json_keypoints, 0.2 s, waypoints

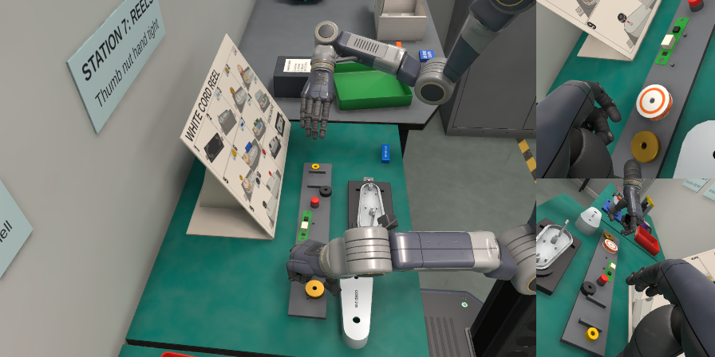R 453 -213 118, 3 34 -94, 10 94 34, 96, tips 15 -12 123, 21 106 124, 4 106 125, -13 107 122, -28 104 102. L 459 205 56, 0 1 -100, -76 65 1, 29, tips 16 -16 107, 16 -77 107, 6 -43 74, -10 -40 66, -21 -39 60. Base. Camera 459 691 794, 12 -72 -69, -99 -11 -6
{"right": {"points": [449.2, -253.5, 230.9, 447.1, -267.3, 98.3, 459.2, -158.8, 137.6], "thumb": [15.0, -12.0, 123.1], "index": [21.1, 105.6, 124.2], "middle": [3.9, 106.3, 125.3], "ring": [-12.5, 106.7, 121.6], "little": [-28.1, 104.4, 102.2]}, "left": {"points": [459.4, 204.3, 175.9, 440.4, 220.7, 56.0, 477.8, 189.1, 55.8], "thumb": [16.2, -16.4, 106.8], "index": [16.0, -77.4, 107.2], "middle": [6.2, -43.3, 74.3], "ring": [-9.9, -40.1, 66.2], "little": [-21.2, -39.0, 59.7]}, "base": [0.0, 0.0, 0.000]}

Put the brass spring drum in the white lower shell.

{"right": {"points": [449.6, -253.6, 230.8, 447.4, -267.3, 98.2, 459.5, -158.8, 137.5]}, "left": {"points": [459.3, 204.0, 162.3, 440.5, 220.7, 42.4, 478.2, 189.0, 42.2], "thumb": [15.8, -16.2, 106.9], "index": [15.9, -77.4, 107.1], "middle": [6.2, -43.8, 74.3], "ring": [-9.9, -40.1, 66.5], "little": [-21.0, -38.9, 60.0]}}
